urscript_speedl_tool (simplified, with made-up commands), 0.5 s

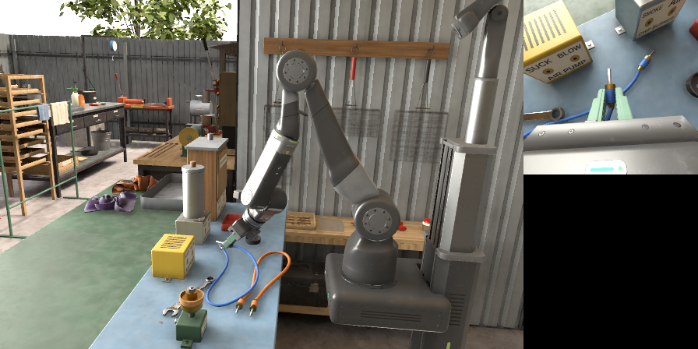R -86 542 1186, -56 77 31, 49 0 87, 15. Base. Camera 618, 1 26 97, 100 -3 0

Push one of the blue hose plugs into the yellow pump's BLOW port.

speedl(in_tool([0.001, -0.052, 0.041, 0.43, -0.02, -0.51]), a=5)
rq_move(255)
set_base([0.000, 0.000, 0.000])
